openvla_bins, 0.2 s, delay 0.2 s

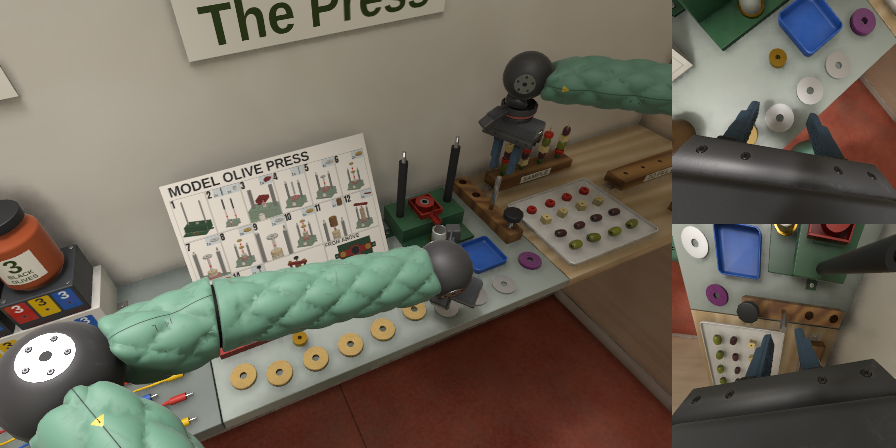R 379 -134 931, 5 73 69, -68 -47 55, 30. L 228 135 815, 31 32 90, 85 32 -41, 66. Base. Camera 725, -6 -72 -69

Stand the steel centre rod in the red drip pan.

129 139 138 128 128 128 70 128 128 128 128 128 128 154 128 128 128
